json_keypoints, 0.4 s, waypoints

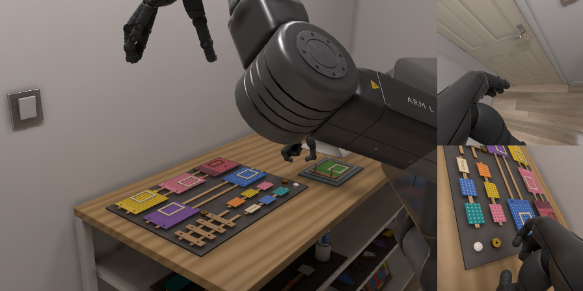R 193 -611 72, -1 2 -100, 98 21 0, 24, tips 16 20 107, 16 74 108, 6 43 74, -10 40 66, -22 39 59. L 466 82 531, 0 0 -100, -100 0 0, 96, tips 15 12 123, 21 -106 124, 4 -106 125, -13 -107 122, -28 -104 102. Base. Camera 331 787 646, 8 -93 -35, -100 -9 0
{"right": {"points": [194.0, -614.0, 192.1, 171.4, -615.9, 72.2, 214.7, -606.8, 72.0], "thumb": [16.3, 19.5, 106.7], "index": [16.3, 74.2, 108.0], "middle": [6.2, 43.3, 73.7], "ring": [-9.8, 40.1, 65.8], "little": [-21.7, 38.6, 59.5]}, "left": {"points": [466.1, 82.0, 651.0, 407.9, 81.9, 531.1, 523.9, 82.0, 530.8], "thumb": [15.1, 12.0, 123.1], "index": [21.1, -105.7, 124.2], "middle": [4.0, -106.2, 125.3], "ring": [-12.5, -106.9, 121.5], "little": [-28.1, -104.4, 102.2]}, "base": [0.0, 0.0, 0.000]}

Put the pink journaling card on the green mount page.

{"right": {"points": [250.8, -581.1, 185.6, 229.7, -575.2, 65.6, 272.3, -586.0, 65.6], "thumb": [16.2, 19.4, 106.7], "index": [16.1, 74.3, 107.9], "middle": [6.2, 43.6, 73.3], "ring": [-9.9, 40.1, 65.7], "little": [-21.4, 38.6, 59.5]}, "left": {"points": [466.0, 81.9, 651.0, 407.8, 81.7, 531.1, 523.8, 81.8, 530.9]}, "base": [0.1, 0.0, 0.000]}
